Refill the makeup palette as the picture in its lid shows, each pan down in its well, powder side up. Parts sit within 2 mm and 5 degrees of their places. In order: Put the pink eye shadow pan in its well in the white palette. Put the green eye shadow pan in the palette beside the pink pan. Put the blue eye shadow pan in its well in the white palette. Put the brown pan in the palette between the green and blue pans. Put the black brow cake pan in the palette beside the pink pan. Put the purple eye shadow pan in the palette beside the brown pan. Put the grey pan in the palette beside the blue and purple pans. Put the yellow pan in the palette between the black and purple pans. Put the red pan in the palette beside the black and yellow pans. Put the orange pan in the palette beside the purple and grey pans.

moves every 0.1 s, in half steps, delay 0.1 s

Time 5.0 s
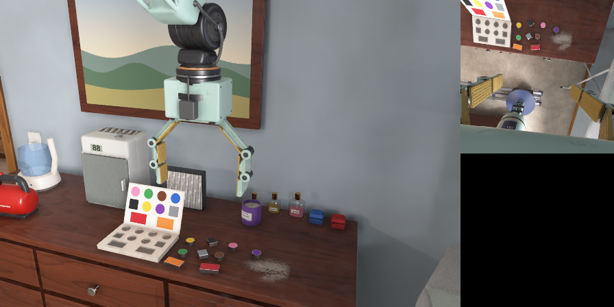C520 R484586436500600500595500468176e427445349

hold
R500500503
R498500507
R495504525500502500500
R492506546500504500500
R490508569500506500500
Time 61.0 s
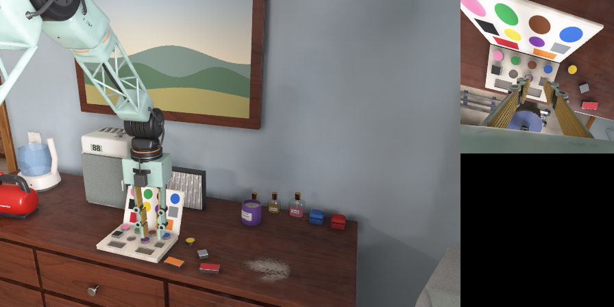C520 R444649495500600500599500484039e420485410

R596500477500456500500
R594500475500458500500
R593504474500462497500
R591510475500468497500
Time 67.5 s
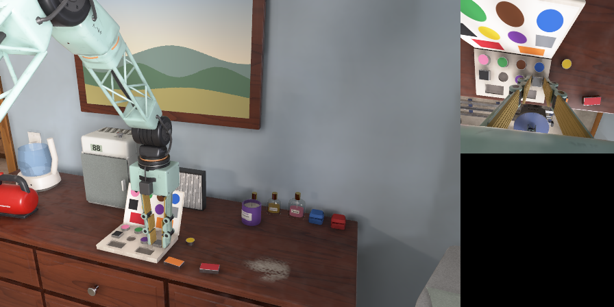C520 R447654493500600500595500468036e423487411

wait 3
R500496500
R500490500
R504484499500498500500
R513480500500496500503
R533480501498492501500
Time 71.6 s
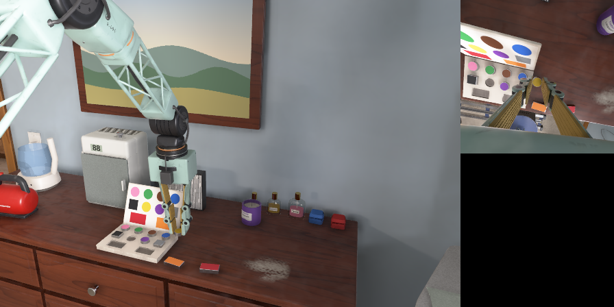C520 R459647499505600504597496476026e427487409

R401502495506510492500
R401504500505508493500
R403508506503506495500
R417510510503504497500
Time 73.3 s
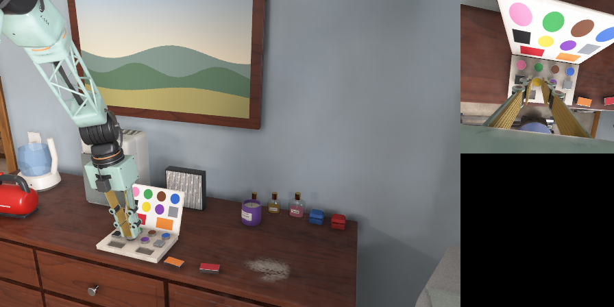C520 R423653500514599510594490467026e402483412

R499504498494500508500
R501506502489500515500
R505506503488500520500
R507506505488500520500
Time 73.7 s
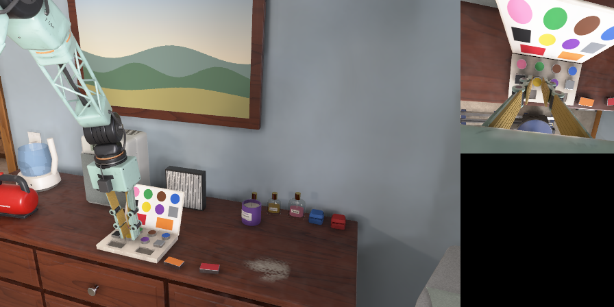C520 R422654500508600504595494468026e406487414

R504504502493500514500
R501502502
hold
hold
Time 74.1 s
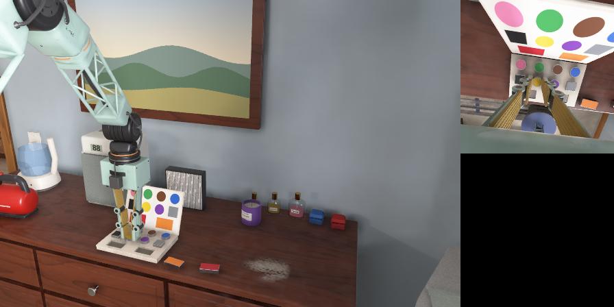C520 R423654501499600499595501468026e410489416

R500500500502500499510
hold
hold
hold
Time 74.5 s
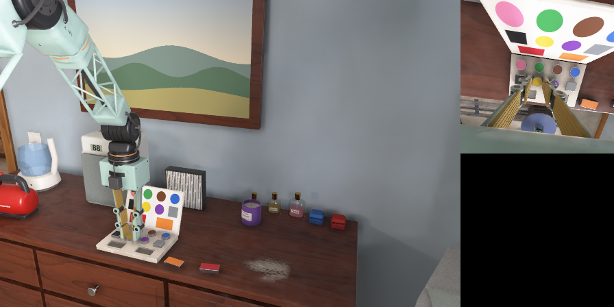C520 R423654501500600500595500468037e409489415

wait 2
R500496500
R500490500
R503484497
R512482492500498500528
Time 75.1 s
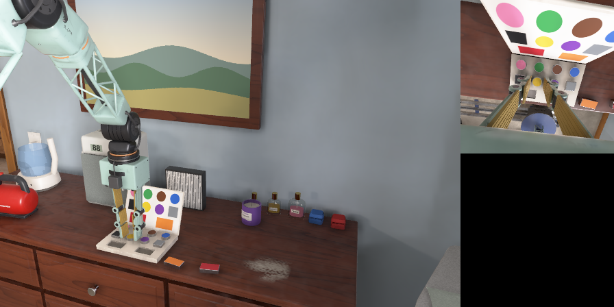C520 R423653501500600500595500468037e409488414

R531480484500496500500
R552482475498494501500
R572488465498492501500
R586494459500492500500
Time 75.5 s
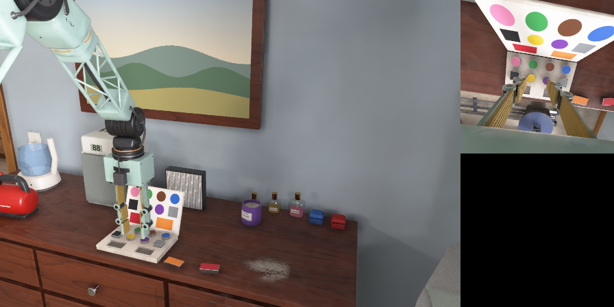C520 R431649496500600500596500471065e415484410

R590498455500492500500
R593500452499490498500
R593500455499490498500
R592500454499492498500
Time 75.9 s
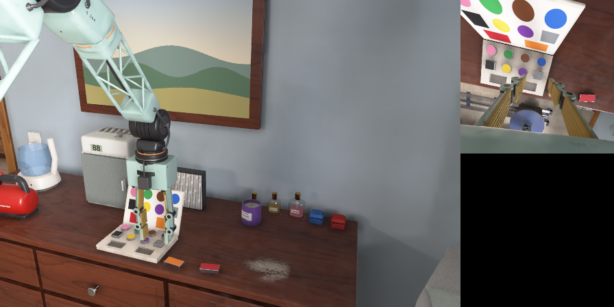C520 R451649487499600501598501478065e427482405

R593500455497492497500
R592502454497490497500
R592506454499492498500
R589508456499494498500
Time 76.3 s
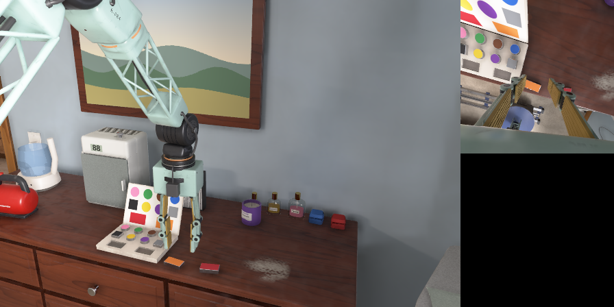C520 R470649477499600500599501485065e439481399

R576512462
R561514470499498496500
R540514479
R519514489
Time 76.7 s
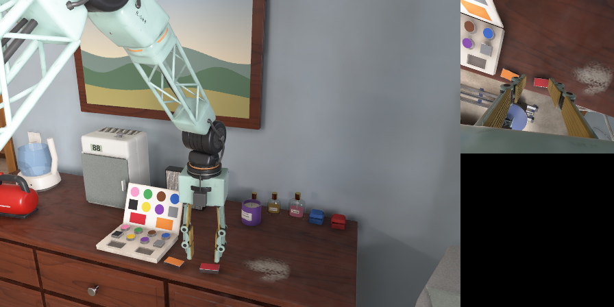C520 R484651470499600500599501487065e446482397

R506512498499500498500
hold
R498504501
hold
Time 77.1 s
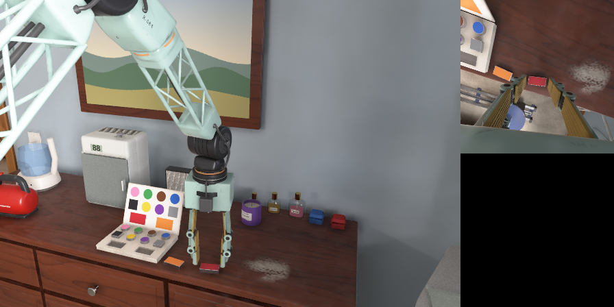C520 R487654468499600500599501487065e448483397

hold
hold
R500508497
R500516497
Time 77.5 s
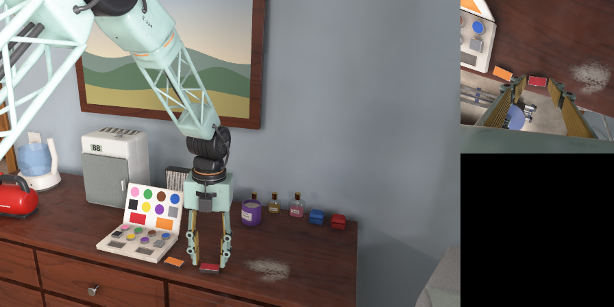C520 R487654468500600500599500487065e448484397

R500518497
R499512498500500500483
R500508500
hold
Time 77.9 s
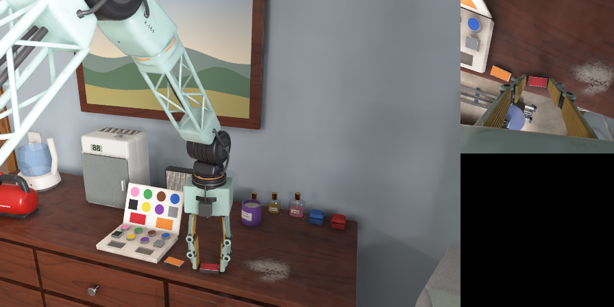C520 R487657468500600500599500487065e449485398

hold
hold
hold
R500500500500500500492
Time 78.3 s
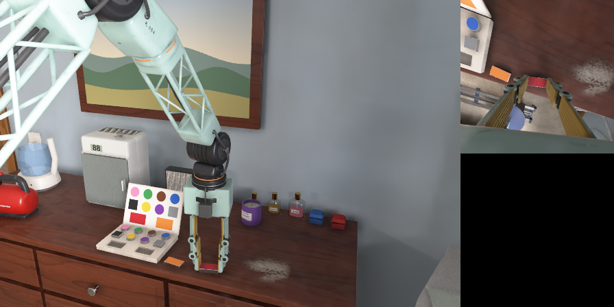C520 R487657468500600500599500487053e449485399

hold
hold
R500492500
R498482501
R494470502
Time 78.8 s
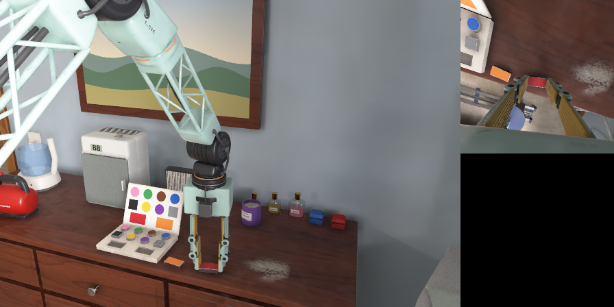C520 R487656468500600500599500487053e448484398

R485464504502502499500
R464464510502504499500
R442466518502506496500
R417478526502506496500
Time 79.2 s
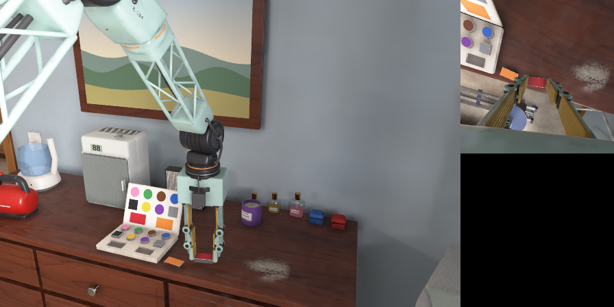C520 R482649470501600502599499485053e444480396

R401490531503508495500
R395498534505510496500
R394500532506510498500
R395500534506508498500
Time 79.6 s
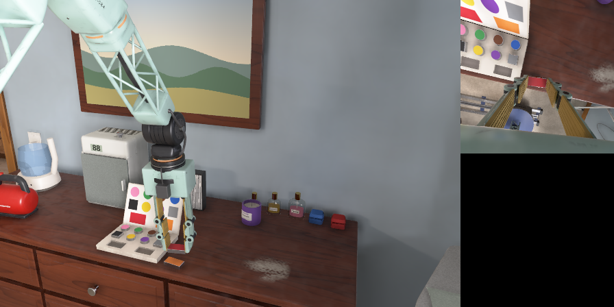C520 R458647477506600504597495478053e426475398

R395500534506508498500
R395500534506508498500
R395502534506508498500
R395504534504508499500
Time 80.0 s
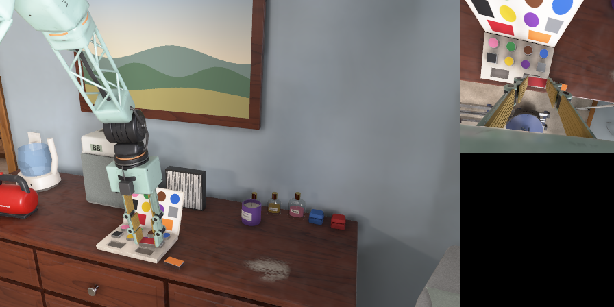C520 R438647484510599507596492472053e415475401

R397508532504508499500
R411510528
R428512524
R456512516503500503500
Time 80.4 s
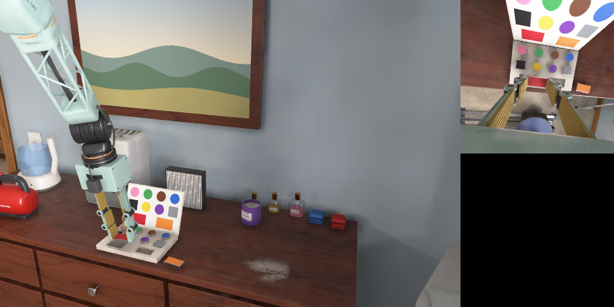C520 R416649491513599509594491468053e399477406

R478512508
R493508501
hold
R502502499
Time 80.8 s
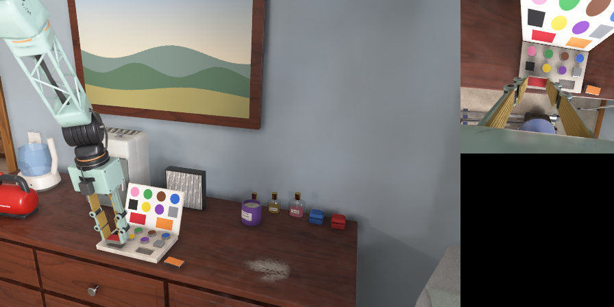C520 R413651492512599510594492467053e398478407

hold
hold
R500504500
R500510500
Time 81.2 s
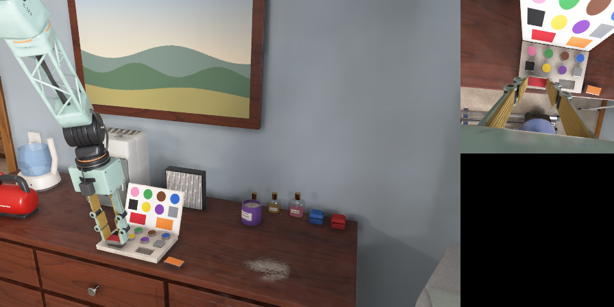C520 R413651492511599510594492467053e398478407

R497510500
R496506498498500501500
R499504498494500505500
R501508502489500512500
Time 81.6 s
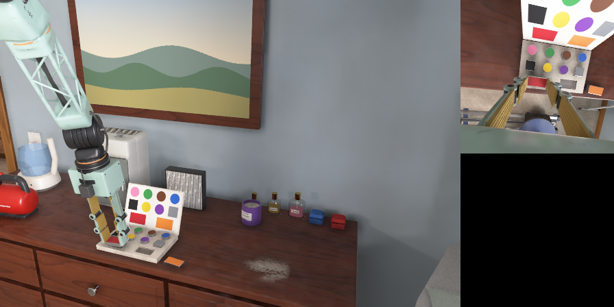C520 R413653491511599509594493467053e398479408

R503508503487500516500
R504508505489500517500
R503506503493500511500
hold
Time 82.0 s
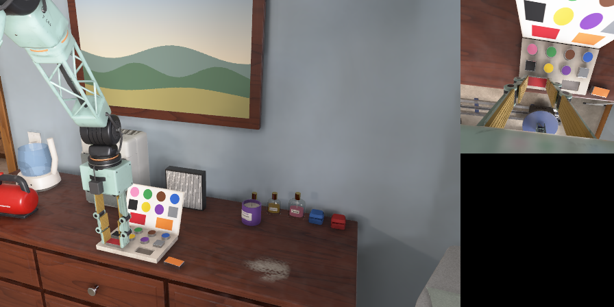C520 R414654492500600500595500468053e403483411

R500500500
R500500500502500499500
R500500500500500500510
R500500500500500500509
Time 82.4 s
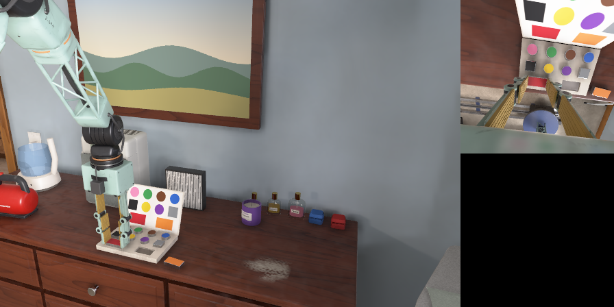C520 R414654492500600500595500468053e404484412

hold
hold
hold
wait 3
R500496500
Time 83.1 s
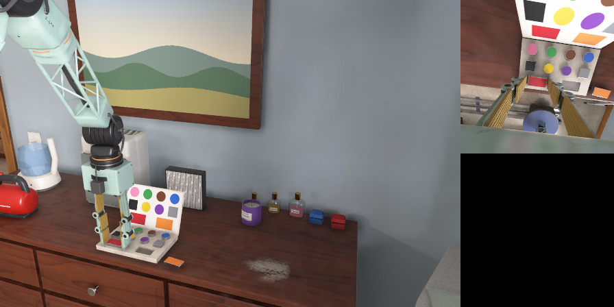C520 R414654492500600500595500468062e404484412

R502490499
R506484498
R513480494500502500497
R534480487
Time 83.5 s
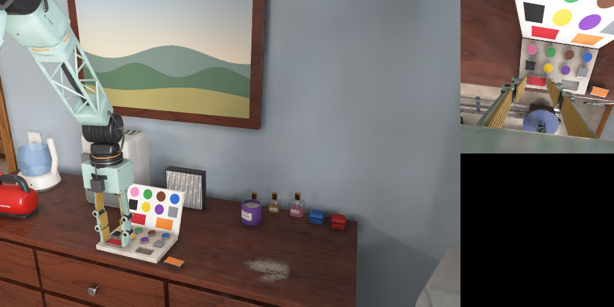C520 R414653492500600500595500468062e404483411

R556482479500504500500
R578488471501504502500
R591494465500506500500
R598498461498506501500
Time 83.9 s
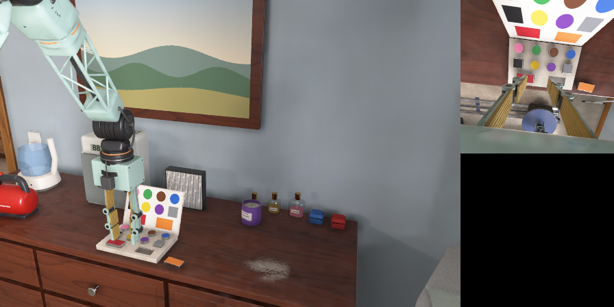C520 R425649488500600501594500466059e410479407

R597500463497506500500
R600500463499506498500
R595502464500506497500
R582504467
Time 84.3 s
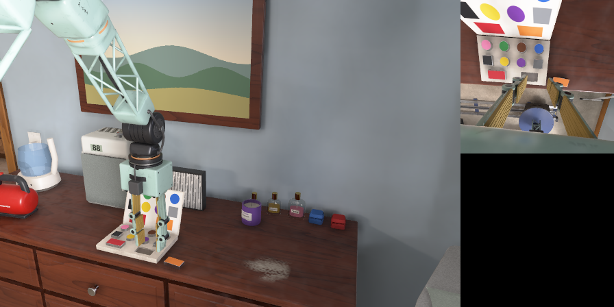C520 R448649479499600501592501461059e426478401

R566508473497504497500
R541512484
R522516492
R507516496
